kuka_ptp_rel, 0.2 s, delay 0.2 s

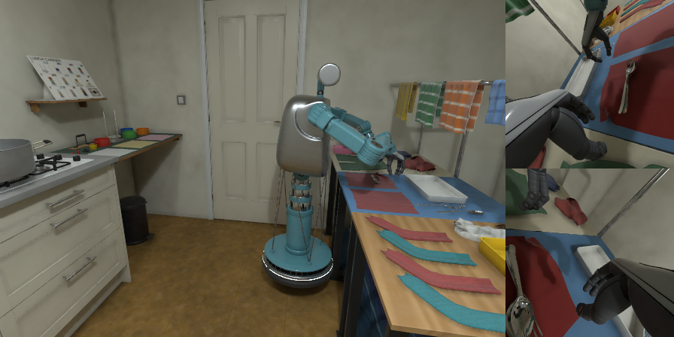R joints 65 35 -73 112 35 -72 51, 501 -84 861, 0 -1 -100, 92 39 0, 24, tips 15 28 124, 21 65 125, 4 68 125. L joints 80 59 -92 123 53 -48 32, 450 166 870, 0 0 -100, -75 67 0, 45, tips 15 -15 124, 21 -73 125, 4 -78 125. Torso joints 279. Base. Camera 2 -1649 1322, -18 94 -29, 98 18 0

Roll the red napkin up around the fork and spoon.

R: PTP_REL {A1 1.15, A2 0.75, A3 -0.72, A4 -2.15, A5 5.66, A6 4.63, A7 -9.37}
R: GRIP(27.6)
L: PTP_REL {A1 0.75, A2 -2.53, A3 -0.51, A4 -3.26, A5 3.93, A6 1.33, A7 -5.62}
L: GRIP(29.5)
L: SET_index({index_x 0.0, index_y 1.5, index_z 0.0})
L: SET_middle({middle_x 0.0, middle_y 1.4, middle_z 0.0})
